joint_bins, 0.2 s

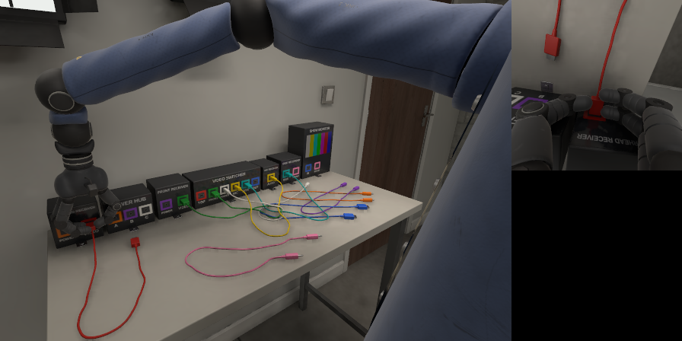R joints 106 -7 -119 71 -63 21 74, 844 230 43, 7 2 -100, -12 99 1, 11, tips 0 -18 159, 15 12 158, -15 17 161. Torso joints 659. Base. Camera 82 250 423, 77 -55 -33, -58 -81 0

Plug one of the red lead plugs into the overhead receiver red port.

129 129 129 131 128 127 130 0 128 128 128 128 128 128 128 128 128 128 128 128 128
